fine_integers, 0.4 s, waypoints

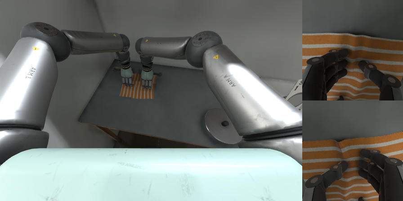R 622 25 797, -1 0 -100, -99 13 1, 18, tips 0 -17 143, 23 23 146, 0 18 146, -23 18 146. L 643 161 797, -2 0 -100, 99 -13 -2, 20, tips 0 21 144, 23 -16 146, 0 -17 146, -23 -17 146. Base. Head 0 58. Camera 124 1 1375, 53 0 -85, 0 -100 0
62200,2477,79745,20698,-23516,-123,1806,0,-1744,14295,2303,2285,14625,0,1832,14582,-2303,1801,14568,64340,16141,79738,-23465,-20663,206,2026,0,2063,14393,2303,-1625,14595,0,-1733,14597,-2303,-1732,14589,0,0,0,2,10120

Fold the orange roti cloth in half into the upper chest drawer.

62339,2476,79603,20751,-23547,-84,1487,0,-1538,14291,2303,1777,14545,0,1775,14572,-2303,1745,14550,64274,16176,79602,-23430,-20627,261,1279,0,1454,14306,2303,-1321,14577,0,-1568,14572,-2303,-1565,14563,-6,-1,3,20,10116
